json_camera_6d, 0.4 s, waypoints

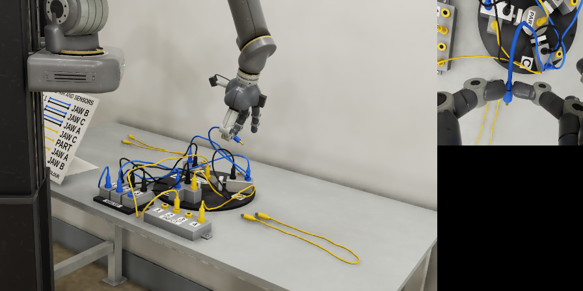R 38 -29 1461, -21 82 53, 45 -40 80, 5, tips 0 -17 158, 30 95 176, 0 12 161, -30 95 176. Base. Camera 636, 6 -95 -30
{"arm": {"position": [0.038, -0.029, 1.461], "rotation": [-0.869, -0.402, 0.289, 0.450, -0.398, 0.799], "gripper": 0.005, "thumb": [0.000, -0.017, 0.158], "index": [0.030, 0.095, 0.176], "middle": [0.000, 0.012, 0.161], "ring": [-0.030, 0.095, 0.176]}, "base": [0.000, 0.000, 0.000]}

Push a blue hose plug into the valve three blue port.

{"arm": {"position": [-0.111, -0.033, 1.450], "rotation": [-0.655, -0.727, 0.205, 0.653, -0.409, 0.638], "gripper": 0.000, "thumb": [0.000, 0.001, 0.146], "index": [0.030, 0.095, 0.176], "middle": [0.000, -0.015, 0.141], "ring": [-0.030, 0.095, 0.176]}, "base": [0.000, 0.000, 0.000]}
